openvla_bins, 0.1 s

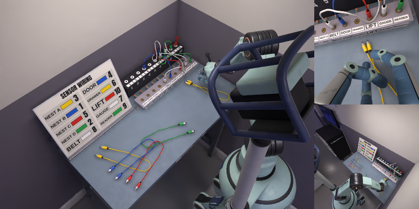R 235 -166 1543, -53 14 84, 85 15 51, 26, tips 0 28 102, 15 9 147, -15 8 146. Base. Camera 1240, 0 -60 -80

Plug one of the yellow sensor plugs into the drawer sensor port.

129 133 130 115 130 145 47 128 128 128 128 128 128 128 128 128 128 128 128
